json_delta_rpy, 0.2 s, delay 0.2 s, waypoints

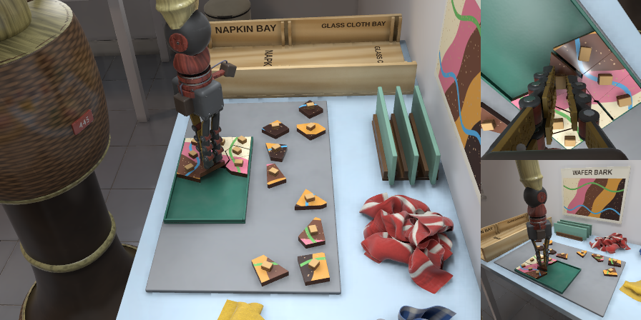R 458 70 62, 0 0 -100, -95 30 0, 13. Camera 970 -654 768, -40 66 -64, 89 45 -9

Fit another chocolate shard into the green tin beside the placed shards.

{"arm": {"position": {"x": 0.0, "y": 0.0, "z": -4.0}, "rotation": {"roll": 0.0, "pitch": 0.0, "yaw": 0.4}, "grip": 0.08}}
